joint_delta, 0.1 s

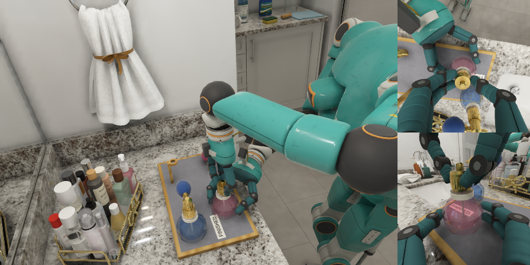R joints 39 -13 -42 84 -158 30 -101, 430 317 41, 45 88 -16, 89 -45 0, 66, tips 0 -44 146, 12 39 146, -12 40 146. L joints 87 85 -69 110 -80 88 164, 429 324 109, 0 0 -100, -48 88 0, 23, tips 0 20 146, 12 -20 147, -12 -20 147. Torso joints 475. Base. Camera 352 873 633, 18 -81 -55, -98 -15 -10

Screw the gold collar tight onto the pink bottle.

R499501499500501499500485t500518498i500488498m500487498 L502500496498500498293484t500499499i500505500m500500499 B500500500
